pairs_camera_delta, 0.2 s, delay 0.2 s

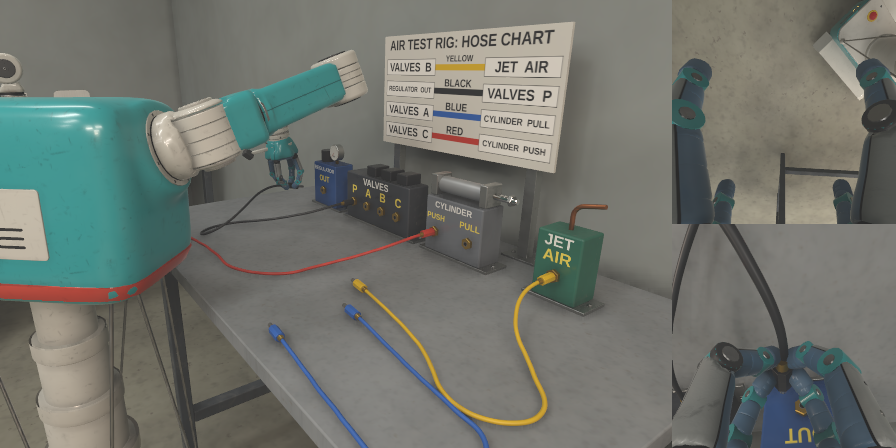R -126 -104 1282, 16 91 39, 31 -42 85, 12, tips 0 -11 121, 8 0 121, 0 14 122, -17 0 122. L -764 -158 1192, 1 95 31, 99 3 -12, 126, tips 0 73 123, 73 0 123, 0 -73 123, -73 0 123. Base. Camera 385, -1 -95 -31

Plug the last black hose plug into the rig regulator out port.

R: position x=+25 y=+15 z=+45 rotation rx=+0.4 ry=-5.0 rz=-1.8 grip=-12 thumb thumb_x=+0 thumb_y=+30 thumb_z=-25 index index_x=-39 index_y=+0 index_z=-44 middle middle_x=+0 middle_y=-41 middle_z=-42 ring ring_x=+42 ring_y=+0 ring_z=-42 | L: position x=+0 y=+0 z=+0 | base forward=+0 left=+0 turn_left=+0.0
